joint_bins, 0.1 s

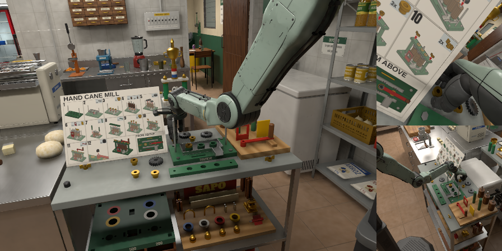R joints 10 27 62 -15 -55 26, 744 -141 4, 0 0 -100, 86 -52 0, 36, tips 20 29 148, 31 83 150, 8 84 150, -13 48 80. Torso joints 834. Camera -122 492 515, 71 -59 -39, -66 -75 -5

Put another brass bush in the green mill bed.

128 128 128 128 128 128 61 128 128 128 128 128 128 128 128 128 128 128 128 128
